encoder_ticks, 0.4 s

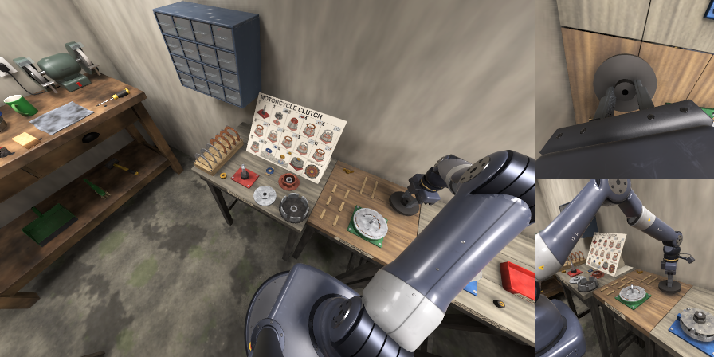R joints 12 59 61 0 59 52, 623 -115 45, 0 0 -100, -89 -45 0, 35. Torso joints 520. Base. Camera 4 192 715, 49 31 -82, 53 -85 0
2180,2723,2745,2049,2721,2638,35,520,0,0,2048

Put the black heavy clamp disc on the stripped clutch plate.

2153,2560,2900,2049,2729,2665,24,520,0,0,2048
